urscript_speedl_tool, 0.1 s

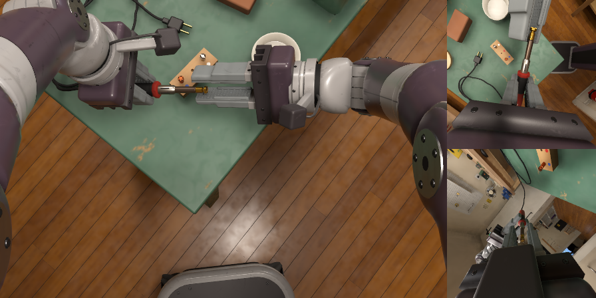R -24 664 195, -97 25 8, 14 76 -63, 25. L -110 675 192, 26 97 -1, -7 1 -100, 19. Camera 824, 0 99 16, 100 0 0

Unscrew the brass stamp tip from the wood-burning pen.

speedl(in_tool([0.001, 0.001, 0.005, 0.00, 0.00, 0.00]), a=5) # right
rq_move(255) # right
speedl(in_tool([0.000, 0.000, 0.000, 0.00, 0.00, 0.00]), a=5) # left
rq_move(255) # left
